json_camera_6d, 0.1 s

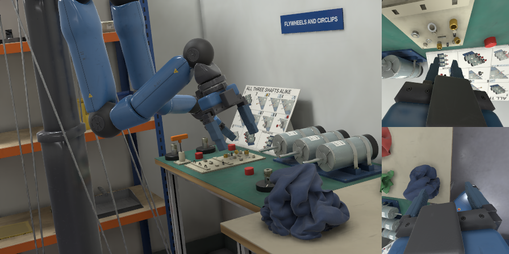R 113 25 1279, 42 90 4, -76 38 -53, 94. L 171 37 2236, 73 58 36, -20 -32 93, 31. Camera 562, -11 -98 -18
{"right": {"position": [0.113, 0.025, 1.279], "rotation": [0.496, -0.198, -0.845, -0.758, 0.377, -0.533], "gripper": 0.094}, "left": {"position": [0.171, 0.037, 2.236], "rotation": [-0.653, 0.748, 0.116, -0.199, -0.317, 0.927], "gripper": 0.031}}

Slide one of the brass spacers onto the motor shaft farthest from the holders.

{"right": {"position": [0.113, 0.025, 1.279], "rotation": [0.496, -0.198, -0.845, -0.758, 0.376, -0.533], "gripper": 0.094}, "left": {"position": [0.149, 0.063, 2.253], "rotation": [-0.575, 0.811, -0.103, -0.389, -0.160, 0.907], "gripper": 0.031}}
